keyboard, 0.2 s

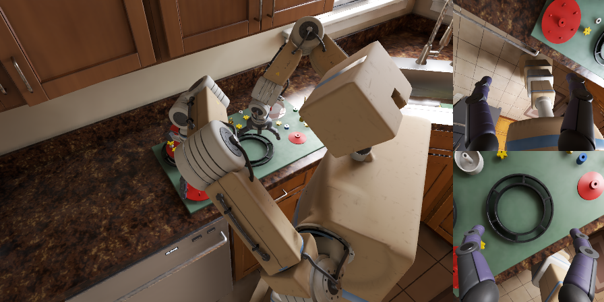R 89 791 866, 1 94 33, 100 0 -4, 126, tips 0 -83 140, 0 80 142. L -110 649 556, 0 100 0, 49 0 87, 126, tips 0 75 146, 0 -74 147. Base. Camera 917, -3 70 71, 100 4 0

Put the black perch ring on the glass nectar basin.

R> a10 f27 w19 i3 q22 j1
